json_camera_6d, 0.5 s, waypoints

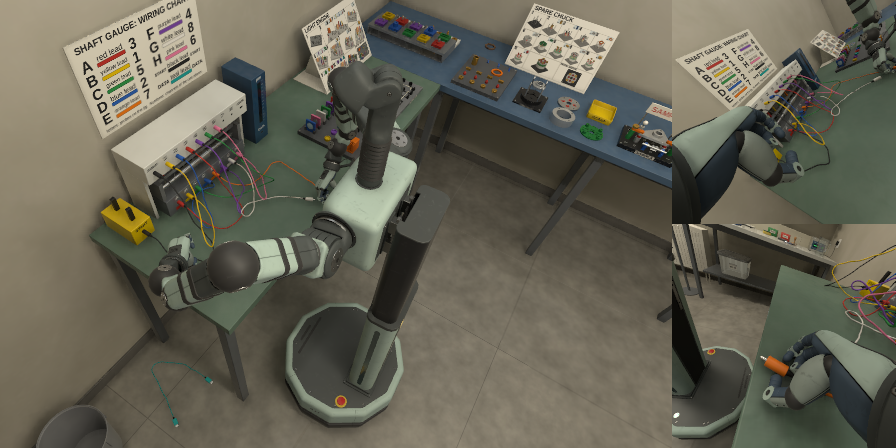R -22 -84 1653, 24 86 45, -79 44 -42, 14, tips 15 20 90, 14 57 91, 5 36 62, -8 33 55. L -376 79 1177, 8 26 96, 25 93 -27, 14, tips 14 -21 90, 14 -58 91, 6 -37 62, -8 -34 55. Base. Camera 2106, 8 -61 -79
{"right": {"position": [-0.022, -0.084, 1.653], "rotation": [0.558, 0.253, -0.791, -0.793, 0.443, -0.418], "gripper": 0.014, "thumb": [0.015, 0.020, 0.090], "index": [0.014, 0.057, 0.091], "middle": [0.005, 0.036, 0.062], "ring": [-0.008, 0.033, 0.055]}, "left": {"position": [-0.376, 0.079, 1.177], "rotation": [0.966, -0.259, -0.007, 0.248, 0.930, -0.272], "gripper": 0.014, "thumb": [0.014, -0.021, 0.090], "index": [0.014, -0.058, 0.091], "middle": [0.006, -0.037, 0.062], "ring": [-0.008, -0.034, 0.055]}, "base": [0.000, 0.000, 0.000]}

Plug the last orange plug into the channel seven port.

{"right": {"position": [-0.022, -0.086, 1.652], "rotation": [0.557, 0.253, -0.791, -0.793, 0.444, -0.416], "gripper": 0.004, "thumb": [0.015, 0.025, 0.090], "index": [0.016, 0.049, 0.092], "middle": [0.005, 0.036, 0.062], "ring": [-0.008, 0.033, 0.055]}, "left": {"position": [-0.376, 0.079, 1.177], "rotation": [0.966, -0.260, -0.014, 0.246, 0.929, -0.276], "gripper": 0.014, "thumb": [0.014, -0.021, 0.090], "index": [0.014, -0.058, 0.091], "middle": [0.006, -0.036, 0.062], "ring": [-0.008, -0.034, 0.055]}, "base": [0.000, -0.001, -0.001]}
